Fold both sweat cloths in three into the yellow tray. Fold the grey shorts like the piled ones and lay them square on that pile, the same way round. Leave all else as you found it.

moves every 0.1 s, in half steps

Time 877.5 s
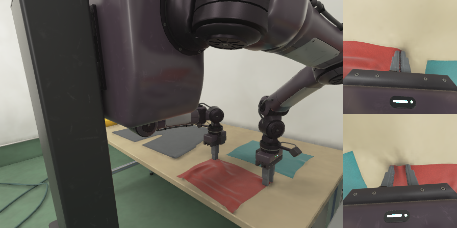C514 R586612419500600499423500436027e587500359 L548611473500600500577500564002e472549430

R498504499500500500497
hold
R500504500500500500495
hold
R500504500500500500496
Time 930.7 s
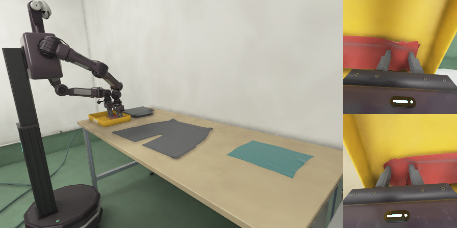C514 R388610667504600504431500573042e381503600 L356610706505600504436500577041e282538652

R503500492 L492502504
R502498494501500498500
R501492496 L496494499501500498500
R498484496502500497500 L495486496502500497500
R494476498504502495500 L495478496504500495500
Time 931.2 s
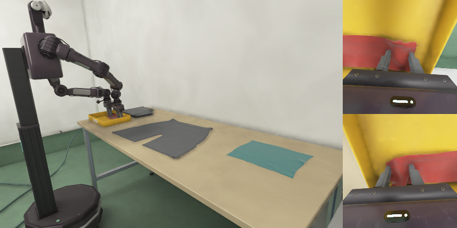C514 R389608666506600505432500573043e383503598 L355608707506600505436500577042e281539652

R495472496505502496500 L496472495505500494500
R495470496506502495500 L496470495505500494500
R495468496505502494500 L496468495505500496500
R495468496504500495500 L496470495505500496500
R495468496505500496500e515484489 L498470496505500494500
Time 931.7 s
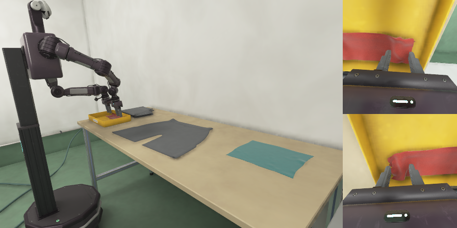C514 R388601666510599509433500574043e389500593 L355601706510599509436500577042e275540650

R497470498506502495500 L498470496505500494500
R495472496505502494500 L496472495504500495500
R495476496 L496476495502500497500
R497480498502502497500 L495482496502500497500
L497490498
